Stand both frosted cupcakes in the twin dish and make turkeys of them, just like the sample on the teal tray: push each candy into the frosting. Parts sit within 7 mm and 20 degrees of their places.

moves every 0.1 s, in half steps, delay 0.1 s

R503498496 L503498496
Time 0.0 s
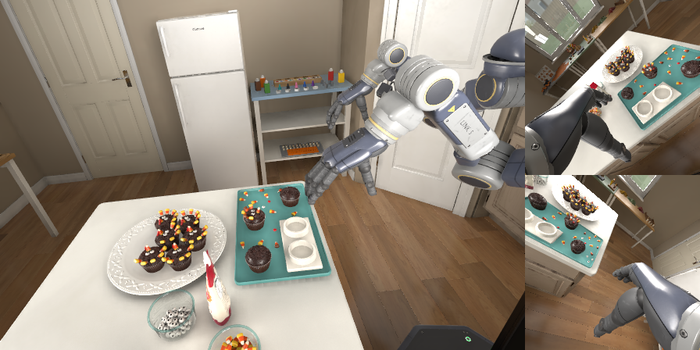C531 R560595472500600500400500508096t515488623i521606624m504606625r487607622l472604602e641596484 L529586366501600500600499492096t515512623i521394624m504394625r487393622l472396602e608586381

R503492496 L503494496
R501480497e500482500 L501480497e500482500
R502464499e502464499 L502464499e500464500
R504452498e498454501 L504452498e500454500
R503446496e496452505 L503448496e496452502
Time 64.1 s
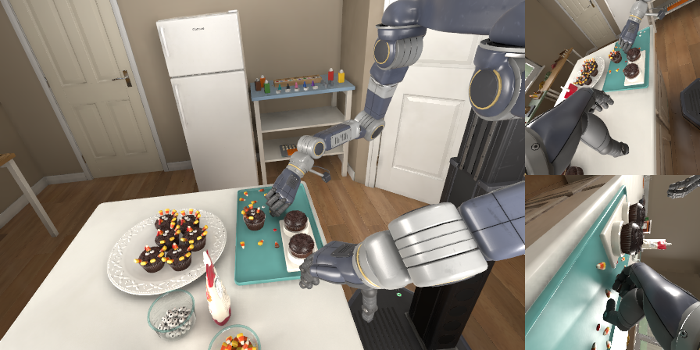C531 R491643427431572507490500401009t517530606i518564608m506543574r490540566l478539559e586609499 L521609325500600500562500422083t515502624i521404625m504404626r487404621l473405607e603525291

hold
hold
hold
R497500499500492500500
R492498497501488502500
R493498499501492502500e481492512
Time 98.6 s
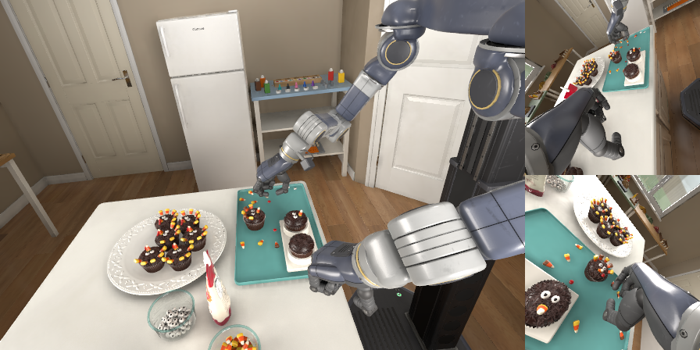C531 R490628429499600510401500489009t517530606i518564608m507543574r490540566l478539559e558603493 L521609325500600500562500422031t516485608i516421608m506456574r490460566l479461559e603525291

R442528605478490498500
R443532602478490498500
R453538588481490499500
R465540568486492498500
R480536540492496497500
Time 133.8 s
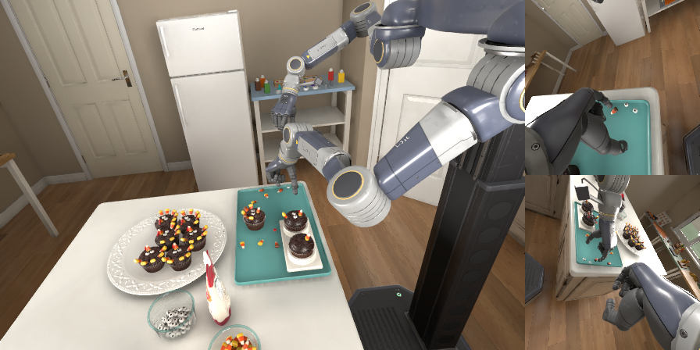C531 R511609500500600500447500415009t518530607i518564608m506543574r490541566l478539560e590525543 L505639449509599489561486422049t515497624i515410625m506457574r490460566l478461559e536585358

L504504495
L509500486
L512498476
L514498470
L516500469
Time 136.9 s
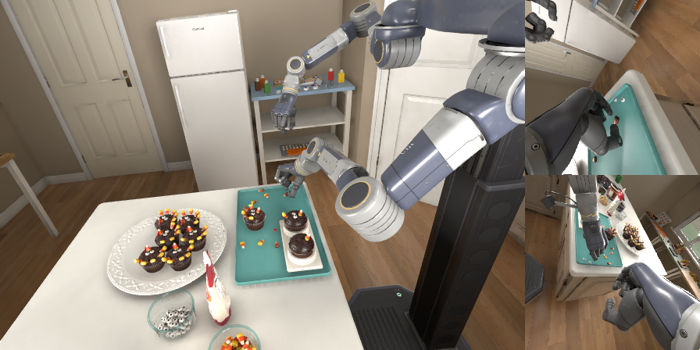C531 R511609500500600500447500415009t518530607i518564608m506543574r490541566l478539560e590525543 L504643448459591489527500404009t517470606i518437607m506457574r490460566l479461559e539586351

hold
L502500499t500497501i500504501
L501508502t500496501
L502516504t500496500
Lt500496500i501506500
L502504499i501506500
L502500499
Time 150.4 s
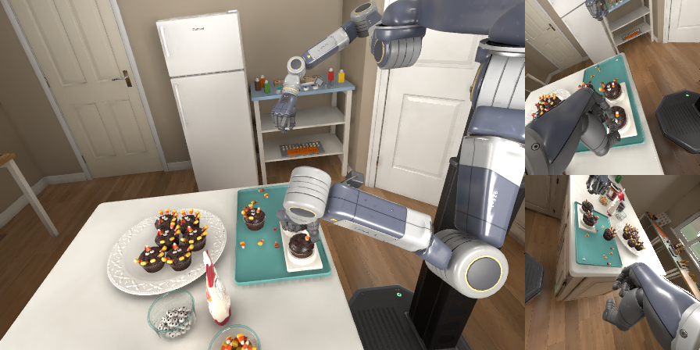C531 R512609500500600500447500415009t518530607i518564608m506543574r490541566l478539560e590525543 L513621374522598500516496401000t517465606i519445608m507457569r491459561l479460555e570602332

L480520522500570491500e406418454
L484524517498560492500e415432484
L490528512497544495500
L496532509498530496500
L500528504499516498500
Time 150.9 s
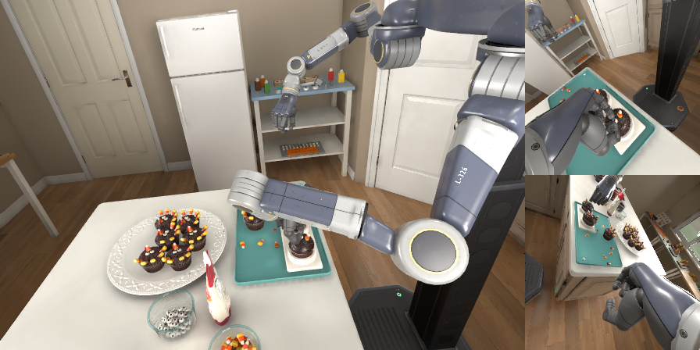C531 R511609500500600500447500415009t518530607i518564608m506543574r490541566l478539560e590525543 L509628378525596486466495406000t517465606i519445608m507457569r491459561l479460555e551588328

L502520499
L503510496
L503504496
hold
hold
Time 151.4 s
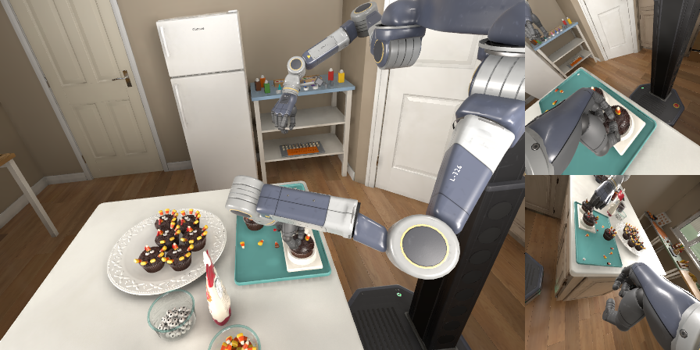C531 R512609500500600500447500415009t518530607i518564608m506543574r490541566l478539560e590525543 L509631378525596485464495407000t517465606i519445608m507457569r491459561l479460555e551589329

hold
hold
L502496499
L502494499
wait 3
Lt500499500i500501499
Lt500500499i500501500
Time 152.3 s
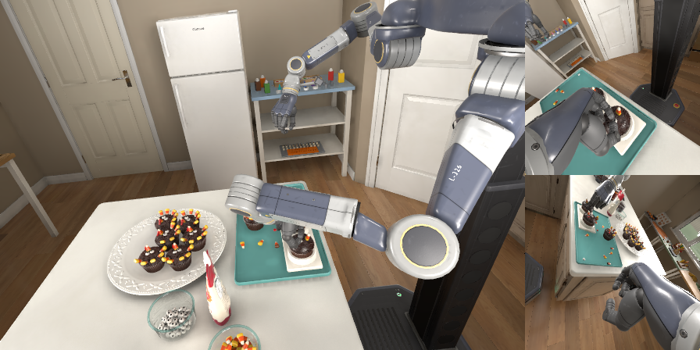C531 R512609500500600500447500415009t518530607i518564608m506543574r490541566l478539560e590525543 L509631378525596485464495407000t517465606i519445608m507457569r491459561l479460555e551588329

Lt500502500i500498500
Lt500503500i500497500
Lt500505501i499494500
Li499492500m500500502r500500502l500500502
Lt500502500m500500504r500501503
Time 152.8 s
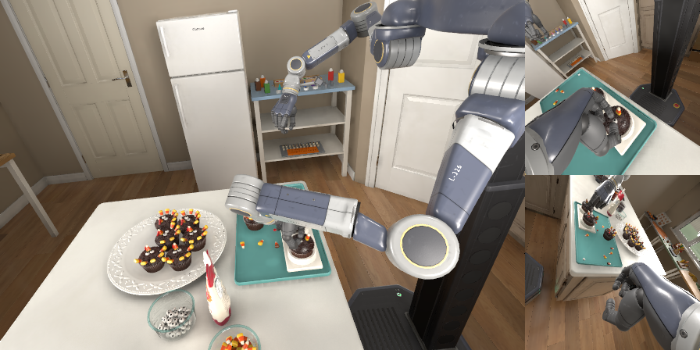C531 R512609500500600500447500415009t518530607i518564608m506543574r490541566l478539560e590525543 L509631378525596485464495407005t517469607i518441608m507457569r491459561l479460555e551588329

Lm500500505
Lr499500502l500500502
Lr499500502
hold
L503498496l500501501
hold
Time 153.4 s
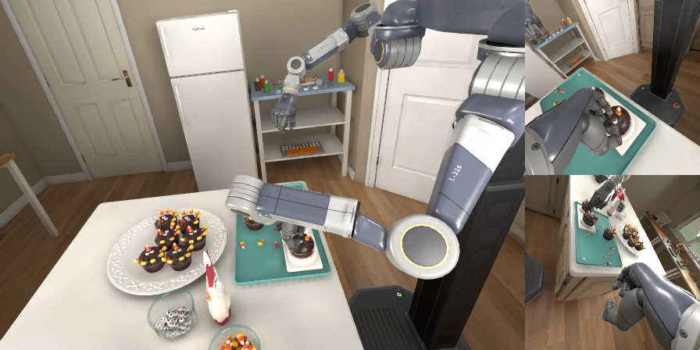C531 R512609500500600500447500415009t518530607i518564608m506543574r490541566l478539560e590525543 L509631378525596485464495407009t517470607i518436608m507457574r490460565l478460558e551588329

hold
L501494497i500500499l501500501
L502484499
L503484501
L504492500
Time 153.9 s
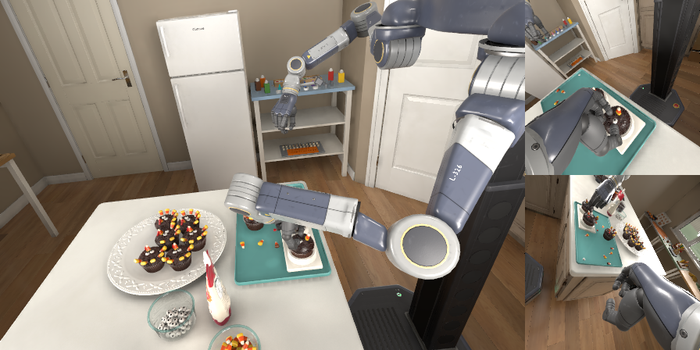C531 R512609500500600500447500415009t518530607i518564608m506543574r490541566l478539560e590525543 L509629378525596485464495407009t517470607i518436608m507457574r490460566l479461560e550588329

hold
hold
L502498499
hold
hold
L502500499
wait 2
L503482505501498502500t500504500i500496500e494486489
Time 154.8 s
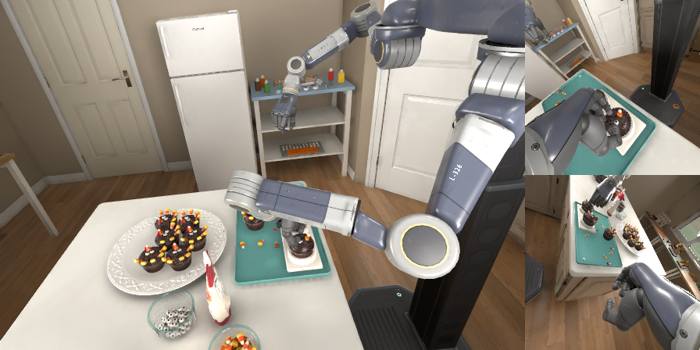C531 R512609500500600500447500415009t518530607i518564608m506543574r490541566l478539560e590525543 L509628378525596485464495407009t517470607i518436607m507457574r490460566l479461560e550588329

L506466515501494502500t499512500i498487500e491478482
L509458534500488504500t497517507i497480510e494486492
L513456559500482509500t498518515i498479518e498502505
L516460582501476511500t499516516e497510515
L518470599499470512500t502510511e494512523
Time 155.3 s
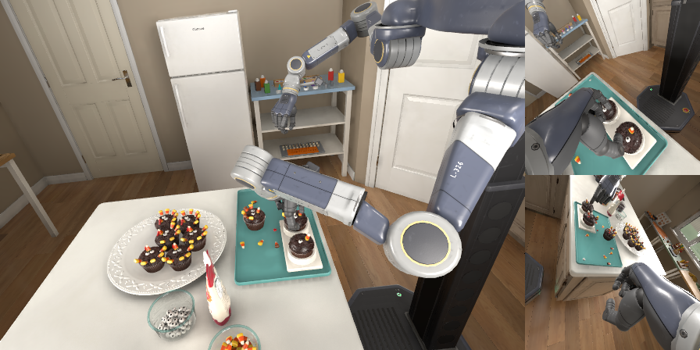C531 R512609500500600500447500415009t518530607i518564608m506543574r490541566l478539560e590525543 L510618391521597488477493403043t515491620i515411624m507457574r490460566l479461560e549586328

L517482606499468512500t501504504i500499501e493514531
L518492608499468512500e493520542
L521504609498468513500t499501500e492524549
L521512609496468513500e488518551
L517522606496468513500e488512554
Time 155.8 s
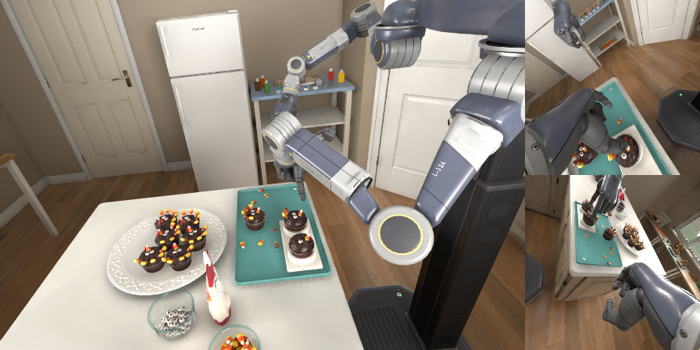C531 R512609500500600500447500415009t518530607i518564608m506543574r490541566l478539560e590525543 L514617421513599490508489401048t516496624i515410625m507457574r490460566l479461560e546591340

L518532603498468513500e487508557
L517546597497468511500
L514556587494472510500
L513560568495478507500
L508558545497484506500
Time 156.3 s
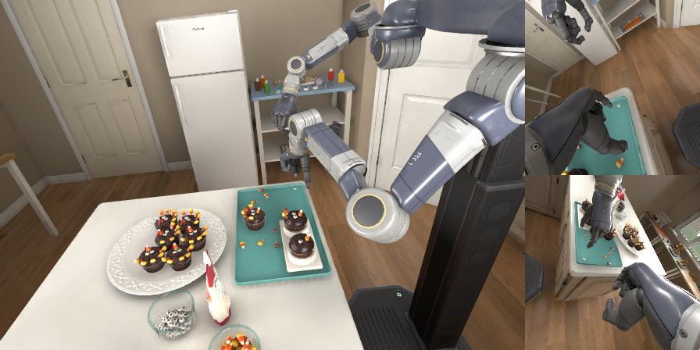C531 R512609500500600500447500415009t518530607i518564608m506543574r490541566l478539560e590525543 L518629446507599488534486407049t515497624i515410625m507457574r490460566l479461560e544593355

L505548522498490505500
L503534505
L501518497
hold
hold
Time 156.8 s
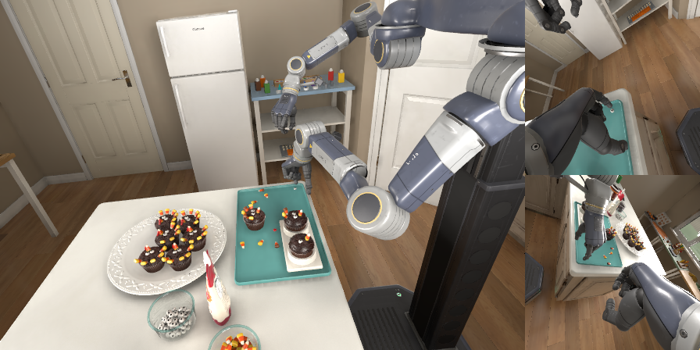C531 R512609500500600500447500415009t518530607i518564608m506543574r490541566l478539560e590525543 L518637449505599487538486409049t515497624i515410625m507457574r490460566l479461560e546595358

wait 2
L503508496
L502516495
L502512495
L499504494
L493500486
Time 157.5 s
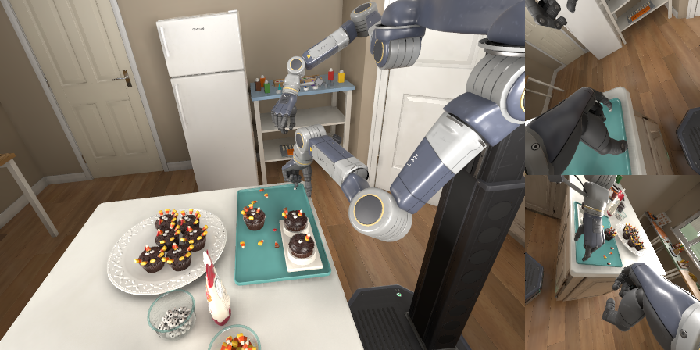C531 R512609500500600500447500415009t518530607i518564608m506543574r490541566l478539560e590525543 L518640449505599487538486409049t515497624i515410625m507457574r490460566l479461560e547596357

L489500479
L487498475
L486498473
L483500473
L485498476
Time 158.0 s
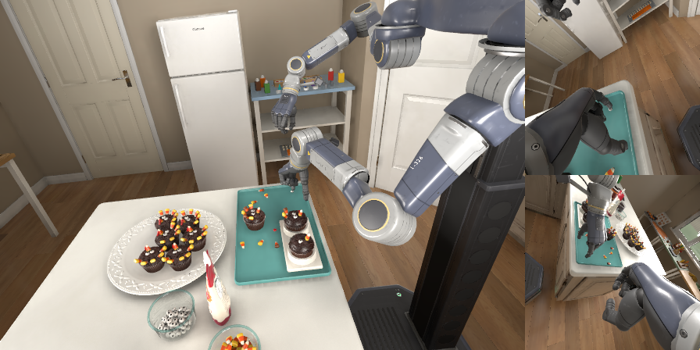C531 R512609500500600500447500415009t518530607i518564608m506543574r490541566l478539560e590525543 L514640443505599487538486409049t515497624i515410625m507457574r490460566l479461560e548597353

L492492484
L498486492e490490494
L501488497
hold
L504498500
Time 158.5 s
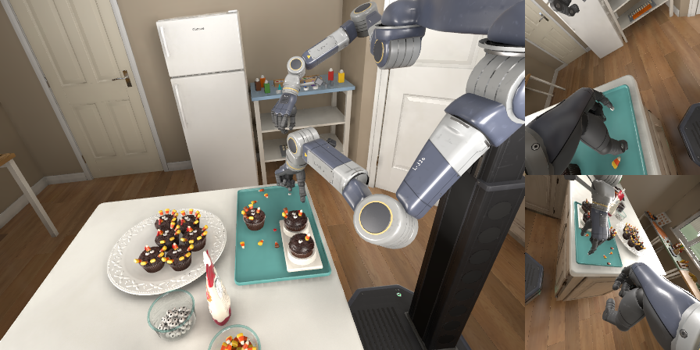C531 R512609500500600500447500415009t518530607i518564608m506543574r490541566l478539560e590525543 L512638440505599487538486409049t515497624i515410625m507457574r490460566l479461560e547596352

hold
L504496498t500499499i500503496
L500488500503498501500t500493493i501512482
L497480506505494502500t501488485i501512483
L488492520509486504500t500490484i501510487
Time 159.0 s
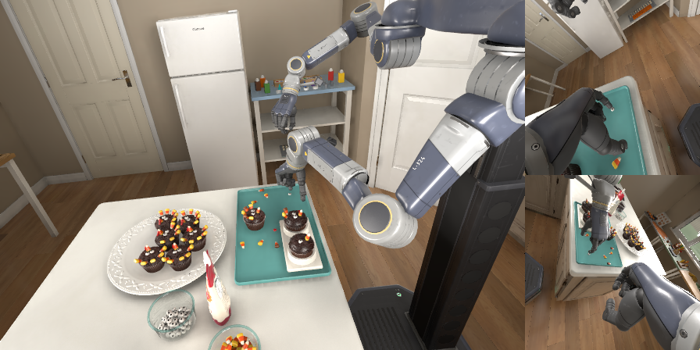C531 R512609500500600500447500415009t518530607i518564608m506543574r490541566l478539560e590525543 L512636441505599488540487409039t516492621i515419615m507457574r490460566l479461560e547595352

L483510532514480506500t500491488i501510497
L483528532515480508500t501490495i502511500
L486536525513482507500t501490498i501510500
L493534513507490505500t502489500
L499524503504496503500t500501499i500501499
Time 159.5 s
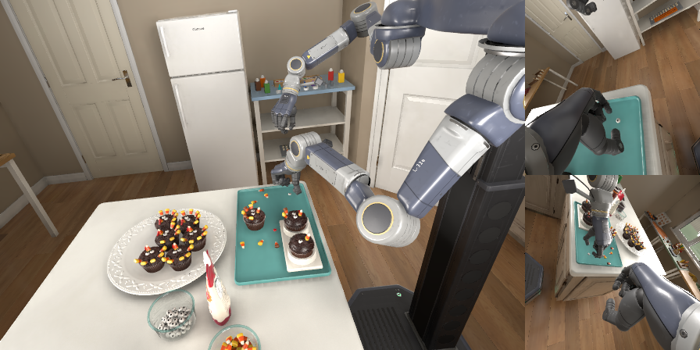C531 R512609500500600500447500415009t518530607i518564608m506543574r490541566l478539560e590525543 L507642449501600499554499416016t517476607i517434608m507457574r490460566l479461560e551600356

L502512499i500501499m500500498r500499498l500500498
Lt500501500i500501500m499500501r501500500l500501500
Lr500500501
Lt500496500l500500501
Lt500495500
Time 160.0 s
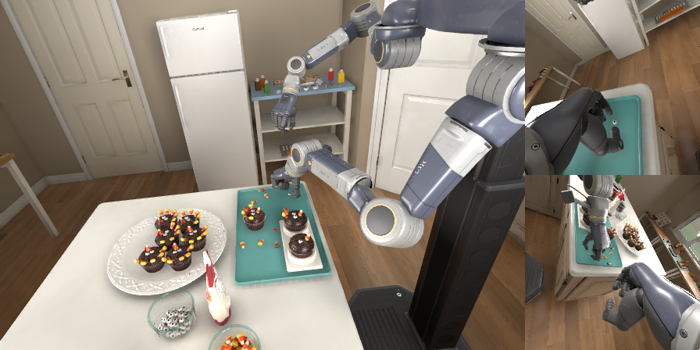C531 R512609500500600500447500415009t518530607i518564608m506543574r490541566l478539560e590525543 L507644449500600500555500416013t517474607i518436608m506457574r490460566l479462559e552600356

Lt500498499i500503499m500500499r500500499l500499499
Lt500498500i500501500m500499500r500500499l501500500
Lt500499499i500502499m500500499l501500500
L504500498t500497500i500503500m500500501r500500501
L502506499t500496500i500505500
L500512500t500496501
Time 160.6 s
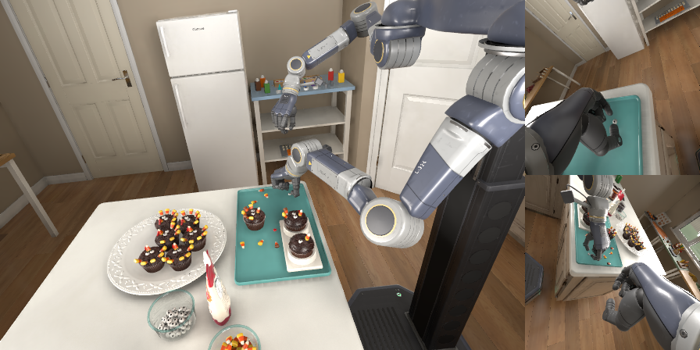C531 R512609500500600500447500415009t518530607i518564608m506543574r490541566l478539560e590525543 L507645449500600500555500416007t517470606i518438607m506457574r490460566l479461559e552600356

L502510499t500497500i500505500
Lt500497500i500505500
hold
L501498497t500497500i500505500
Lt500501499i500501499m500499500r500500499
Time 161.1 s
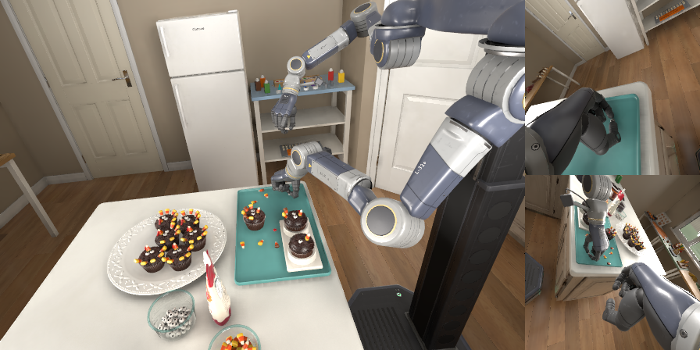C531 R512609500500600500447500415009t518530607i518564608m506543574r490541566l478539560e590525543 L507646449500600500555500416000t517465607i518444608m506457574r490460566l479461559e553601356

Lt501500498i501502498m500499498r500500497l500500498
L502496499t501498498i501503498m500500497
L502492499m500500497r500500497l500500497
L502486499m500500497r500500497
L503482496m500500497r500499498l500499498
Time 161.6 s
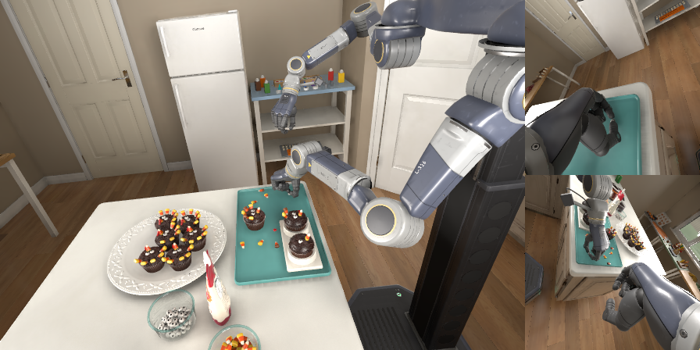C531 R512609500500600500447500415009t518530607i518564608m506543574r490541566l478539560e590525543 L507645449500600500555500416000t518466606i519445608m506457571r490460563l479461557e552600356

Lr500499498
Lt500498499
L502498499
hold
L502496499
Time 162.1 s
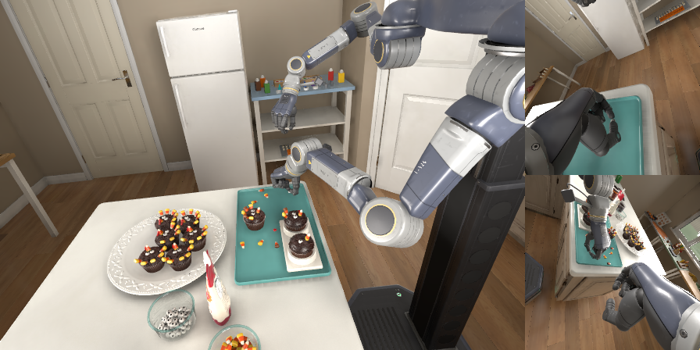C531 R512609500500600500447500415009t518530607i518564608m506543574r490541566l478539560e590525543 L507643449500600500555500416000t518466606i519445608m506457569r490459561l478460555e552600356

L503484494500496500500
L502470487500492500500
L503460471500480500500e504502487
L503454453500470500500e515508481
L503456437500458500500e530516480
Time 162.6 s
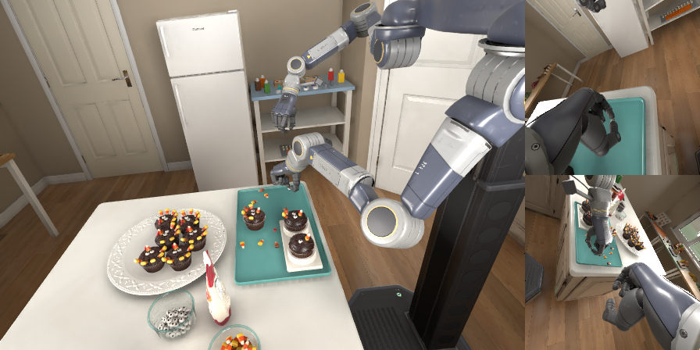C531 R512609500500600500447500415009t518530607i518564608m506543574r490541566l478539560e590525543 L507637445500600500563500423000t518466606i519445608m506457569r490459561l478460555e554601353

L502458427500450500500
L504464421500448500500
L504470417498446501500
L504476417498446501500
L503482415500446500500
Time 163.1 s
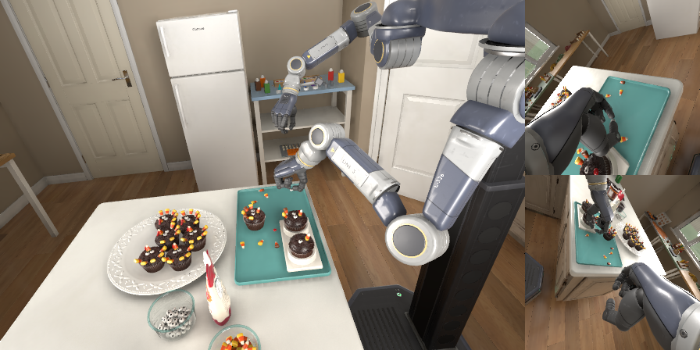C531 R512609500500600500447500415009t518530607i518564608m506543574r490541566l478539560e590525543 L507627425499600501591501460000t518466606i519445608m506457569r490459561l478460555e567607350

L503486415500446500500e539514497
L505488414498444501500e533512499
L505492414497444499500
L505496414497446499500
L503500415498446501500
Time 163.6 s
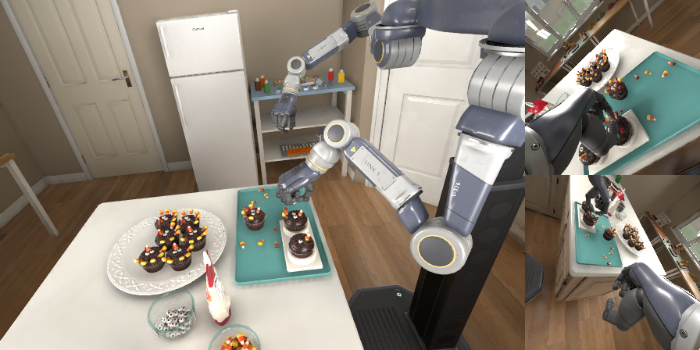C531 R512609500500600500447500415009t518530607i518564608m506543574r490541566l478539560e590525543 L508623403499600500599501510000t518466606i519445608m506457569r490459561l478460555e578611350

L504504417498444501500
L503510424499448498500
L503518433499456498500
L502524452498468501500
L502528470498478501500
